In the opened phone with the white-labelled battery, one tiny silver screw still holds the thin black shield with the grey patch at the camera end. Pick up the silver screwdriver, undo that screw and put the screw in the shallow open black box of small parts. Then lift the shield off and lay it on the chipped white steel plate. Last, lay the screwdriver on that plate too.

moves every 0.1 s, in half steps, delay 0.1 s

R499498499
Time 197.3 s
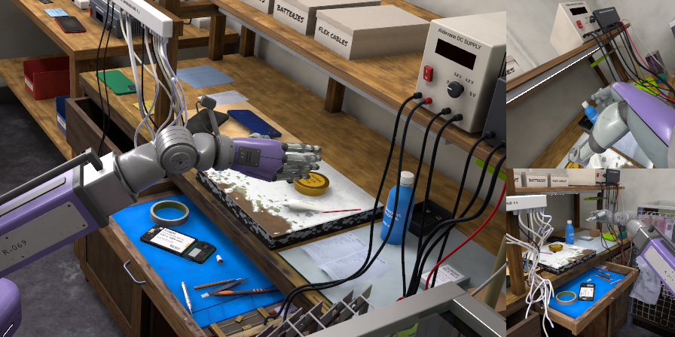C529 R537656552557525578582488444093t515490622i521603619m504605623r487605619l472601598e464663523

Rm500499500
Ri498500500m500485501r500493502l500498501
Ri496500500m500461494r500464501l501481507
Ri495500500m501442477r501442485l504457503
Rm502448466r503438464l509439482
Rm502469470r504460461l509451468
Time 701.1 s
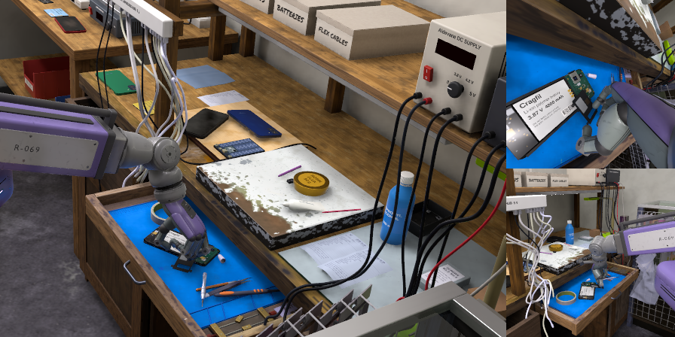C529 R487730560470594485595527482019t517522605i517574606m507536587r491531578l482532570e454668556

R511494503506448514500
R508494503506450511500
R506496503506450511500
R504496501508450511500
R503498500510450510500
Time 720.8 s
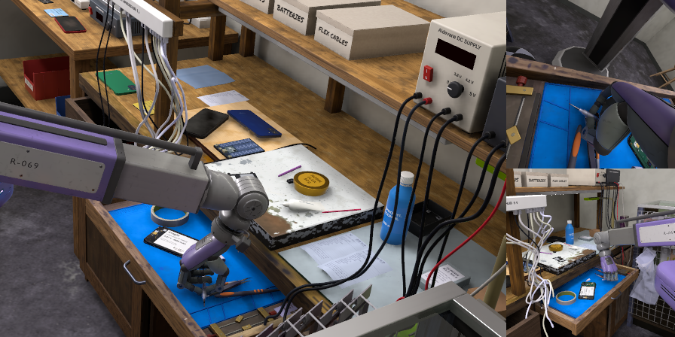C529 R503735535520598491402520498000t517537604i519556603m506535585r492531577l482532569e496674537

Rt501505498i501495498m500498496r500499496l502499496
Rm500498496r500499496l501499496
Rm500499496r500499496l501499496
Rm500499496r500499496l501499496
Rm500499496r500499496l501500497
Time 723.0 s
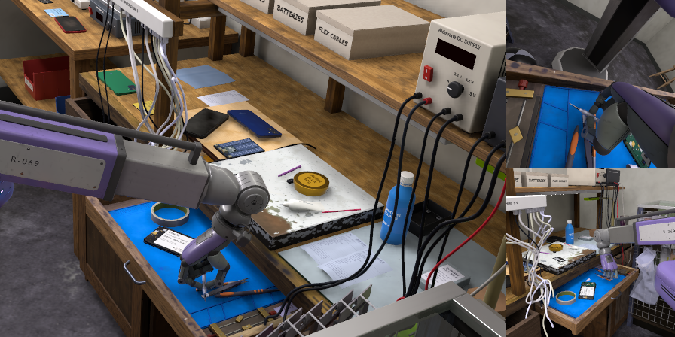C529 R503732535520598491402520498000t518538604i519556603m507533570r492529564l483531557e496671537

R500444506501506499500
R501424513503514497500
R503418523506524497500
R506422531507532499500
R507424535507536499500
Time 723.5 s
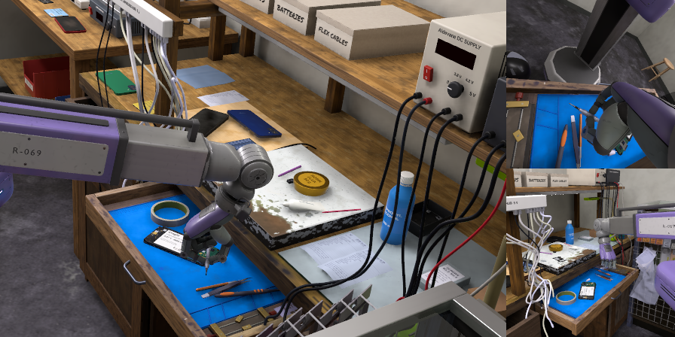C529 R503717539521597491403522510000t518538604i519556603m507533570r492529564l483531557e496659537

R506426537507536496500
R507432538507538496500
R510442538508538497500
R515454541507538499500
R517466542507536499500
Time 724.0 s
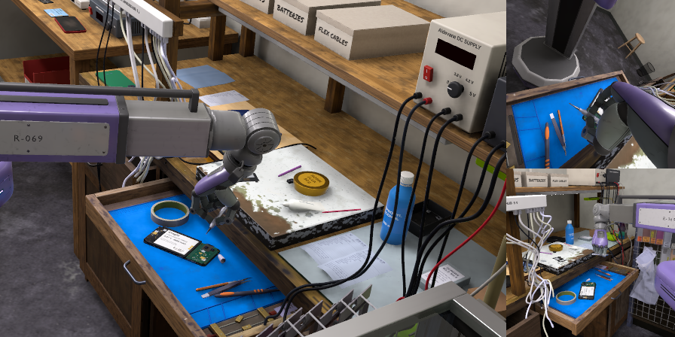C529 R506700549520597490412523542000t518538604i519556603m507533570r492529564l483531557e497645538

R520476545507536499500
R520480545507538499500
R520482545507538499500
R520480545507536499500
R520480545507536499500
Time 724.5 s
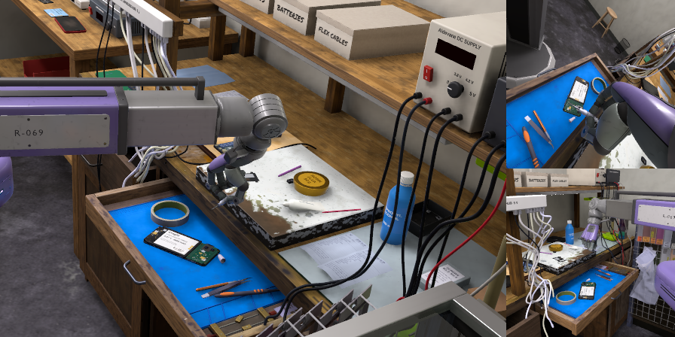C529 R511694560517598489431520569000t518538604i519556603m507533570r492529564l483531557e500639542

R521482544507536499500
R525486545507538499500
R532492547507536499500
R538500550508536500500
R542508551507536501500
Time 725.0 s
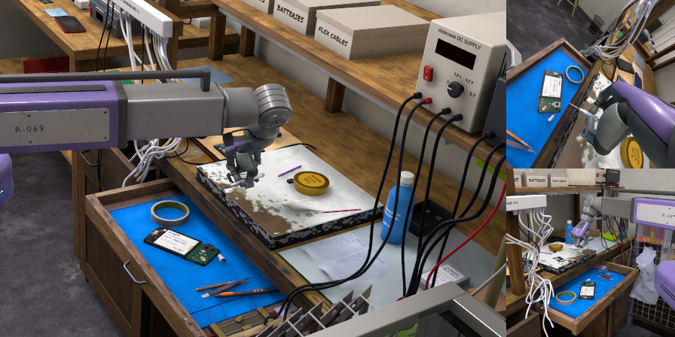C529 R518691573514598489456516588000t518538604i519556603m507533570r492529564l483531557e502637546

R548514551507536504500
R546518547507534504500
R535526533510526504500
R518532518510518504500
R507532504507512504500
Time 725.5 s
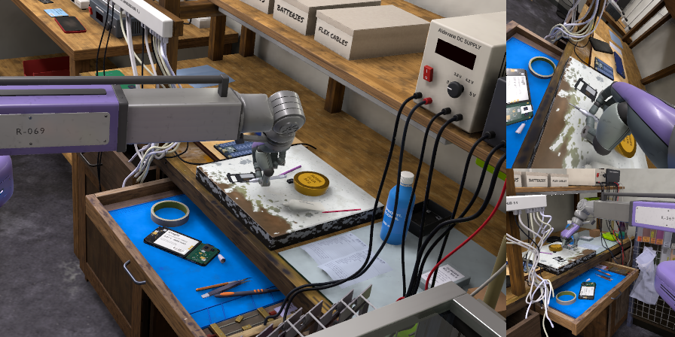C529 R528696584507599492482509598000t518538604i519556603m507533570r492529564l483531557e509642553

R501528499506506503500
R499516499504502501500
hold
hold
hold
R500502497501500510500
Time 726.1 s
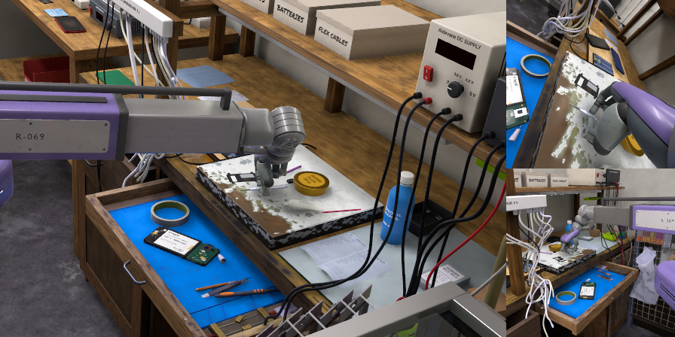C529 R529702585504600495486505599000t518538604i519556603m507533570r492529564l483531557e510648551

R500506497501500518500
R501508499501502516500
R499506499500502508500
R496504499500500503500
hold
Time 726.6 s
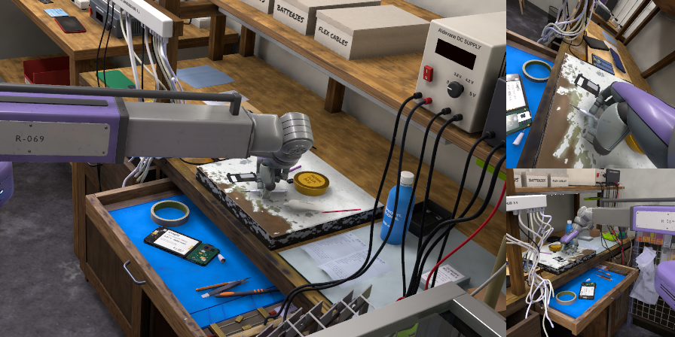C529 R529703584495600496486503599000t518538604i519556603m507533570r492529564l483531557e515650551

hold
hold
Rt500503499i500498499
Rt500501500i500501500r500500501
Rt500499500r500500501
Rr500500499
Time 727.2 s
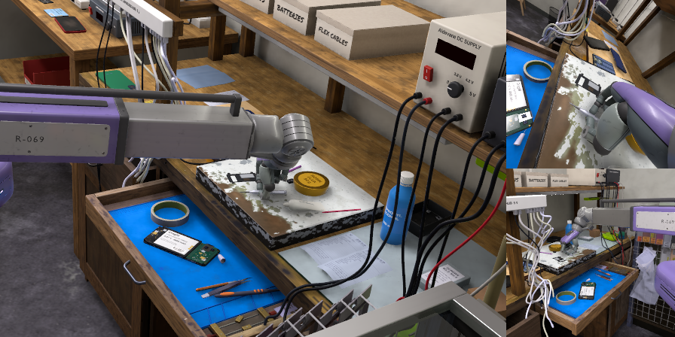C529 R528704584494600496486503599000t517537604i519557604m507533570r492529565l483531557e515651551

Rt500498500i500501500r500500499
Rt500498500
Rt500494500i499505501m500500501r500500501
Rt500492499i499508501m500501508r499500503l499501504
Rt500493500i498508501m500501511r499499506l499500508
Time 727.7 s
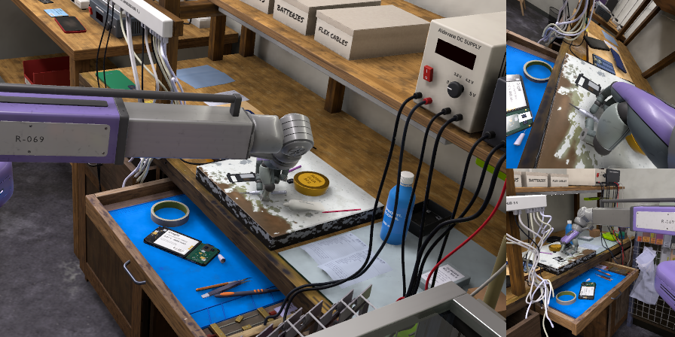C529 R528704584494600496486503599000t517533604i519560604m507533571r493529565l483531557e515651551

Rt500497500i498507501m500502507r499502509l499500510
Ri499506501m500502506l500500506
Rm500503505r500502505l500501504
Ri499504502m500501503r500501503l500501502
Rm499501503r500501503l500501502
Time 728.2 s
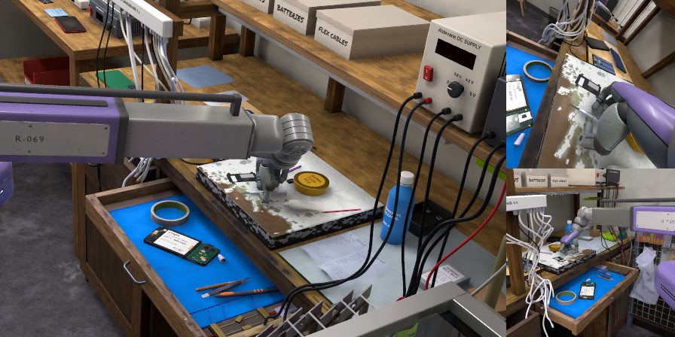C529 R528704584494600496486503599009t518528604i518568604m507536583r492531576l482532567e515651551

R500498500m499501502l500501503
R500496500m500501502
R499490499m500500502
R499486499m500500502
R492470494499500493500i500499500
R480450489496498484500i500497499
